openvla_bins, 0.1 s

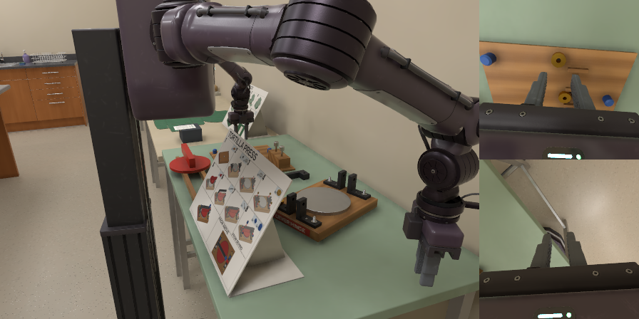R 330 204 626, 2 93 37, -19 36 -91, 22. L 8 -103 1629, 2 93 36, 96 -12 25, 35. Base. Camera 1396, -2 -93 -37

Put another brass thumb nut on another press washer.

128 128 128 128 128 128 51 126 127 131 128 127 128 82 128 128 128
